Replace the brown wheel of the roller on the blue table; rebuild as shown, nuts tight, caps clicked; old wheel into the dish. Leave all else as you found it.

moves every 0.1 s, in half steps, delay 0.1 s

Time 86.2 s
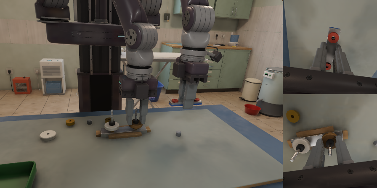C520 R501565375500600500596500527028e468457408 L535554382500600501528501404019e522445427

R498498504500500500472
hold
R497498501
hold
R497496501
R497484501
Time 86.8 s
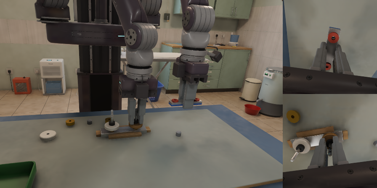C520 R501565375500600500596500527016e468457408 L535554382500600501528501404019e522445427

R497472501
R497460501
R497454501
R499456502
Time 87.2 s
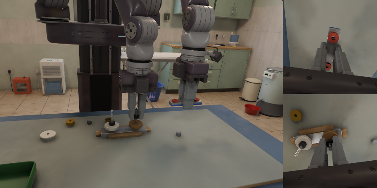C520 R501559375500600500596500527016e466451409 L535554382500600501528501404019e522445427

R499462502
R499476502
R497490501
hold
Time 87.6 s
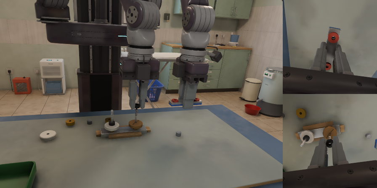C520 R501553375500600500596500527016e465447410 L535554382500600501528501404019e522445427

R497498501
R497496503
R493492512
R489492526
